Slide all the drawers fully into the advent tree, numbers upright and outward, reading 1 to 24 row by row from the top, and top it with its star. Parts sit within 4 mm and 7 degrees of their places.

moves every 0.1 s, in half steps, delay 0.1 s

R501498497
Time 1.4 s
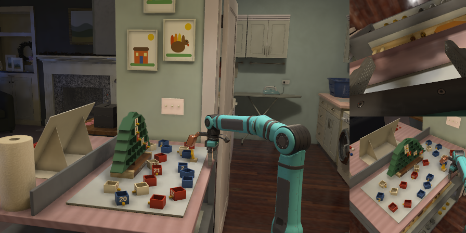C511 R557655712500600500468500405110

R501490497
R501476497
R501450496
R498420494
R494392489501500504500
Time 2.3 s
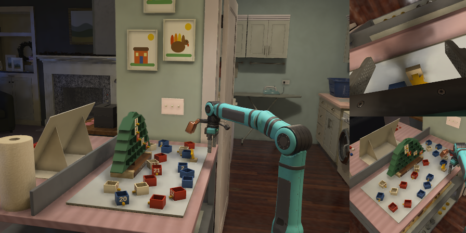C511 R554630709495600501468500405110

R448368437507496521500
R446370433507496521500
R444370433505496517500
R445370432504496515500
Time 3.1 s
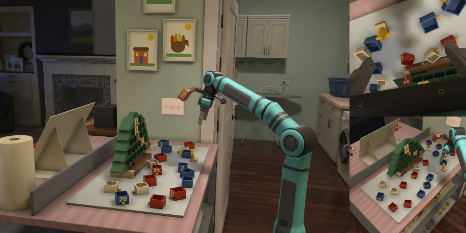C511 R536587688477597507472500404110

R447370435503496512500
R449378438503496512500
R453390443500496510500
R461410453500496510500
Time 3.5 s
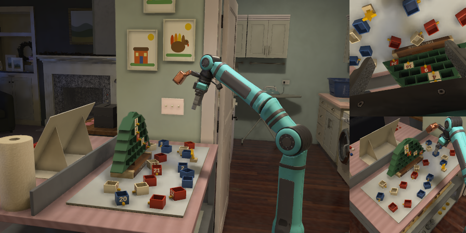C511 R528568679471595508474501403110

R473436467
R486460478
R494480489500500502500
hold
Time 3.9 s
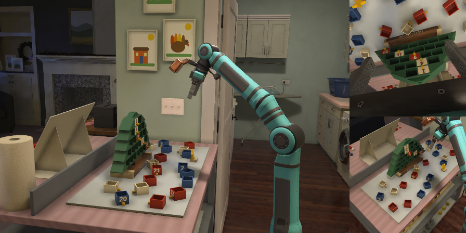C511 R522555672467594508476500403110

hold
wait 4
R504496497
hold
hold
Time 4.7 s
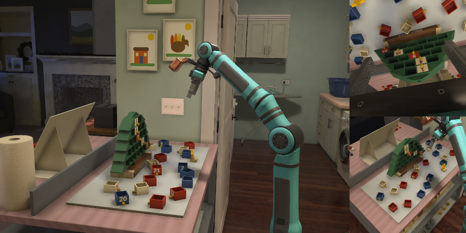C511 R522555672467594508476500403110

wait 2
E496510
E487535
E475566
E466588
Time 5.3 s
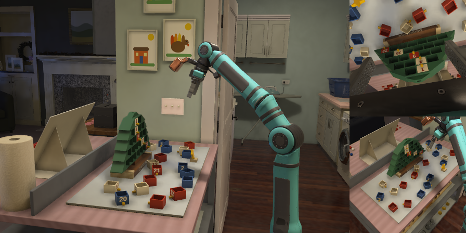C511 R522555672467594508476500403110

E465591
E473570
hold
hold
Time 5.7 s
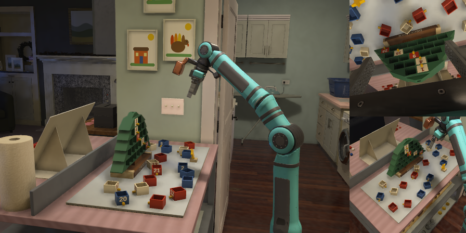C511 R522555672467594508476500403110

hold
hold
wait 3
E492503
E472508
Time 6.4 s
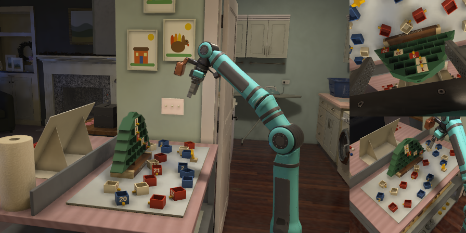C511 R522555672467594508476500403110

E441517
E408526
E377535
E354542
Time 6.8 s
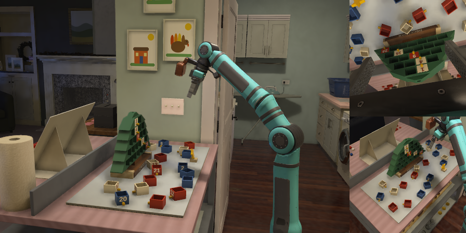C511 R522555672467594508476500403110

E340546
E336547
E343545
E360541
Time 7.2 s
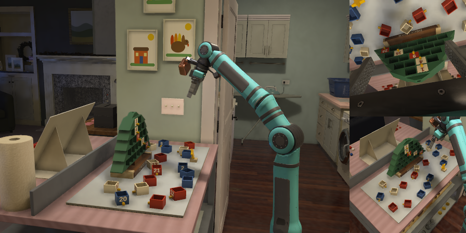C511 R522555672467594508476500403110

E386533
E419524
hold
hold
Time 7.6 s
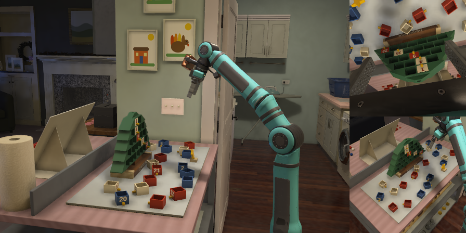C511 R522555672467594508476500403110

hold
hold
hold
hold
hold
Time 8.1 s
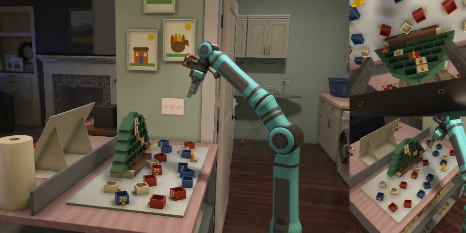C511 R522555672467594508476500403110

E500505
E500523
E500548
E500564
E500560
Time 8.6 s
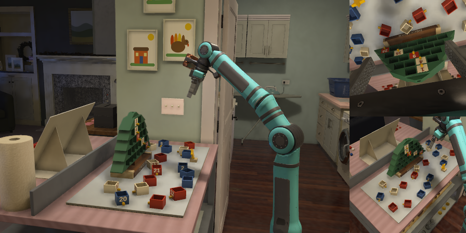C511 R522555672467594508476500403110

hold
hold
hold
hold
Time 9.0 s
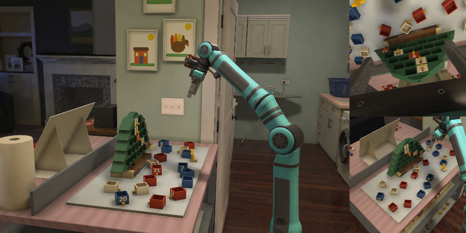C511 R522555672467594508476500403110

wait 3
B500497500
B502486500
B504470500
B506454500
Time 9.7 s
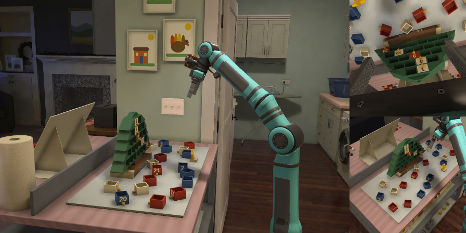C511 R522554673467594509476500403110

B507447500
B507447500
B506455500
B504468500
